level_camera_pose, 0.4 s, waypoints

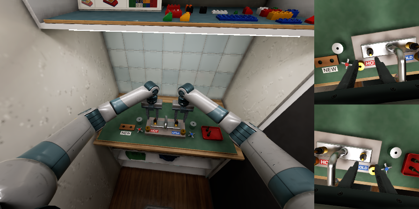R 159 670 527, 0 100 0, 99 0 -11, 50. L -32 671 547, 0 100 1, 99 0 -11, 50. Base. Camera 821, 0 70 71, 100 0 0
R540668382500600500599500489050 L492668387500600501599500489050 B500500500

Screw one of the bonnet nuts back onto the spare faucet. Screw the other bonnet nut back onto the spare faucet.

R547680371500600500599500489050 L483680378500600500599500489050
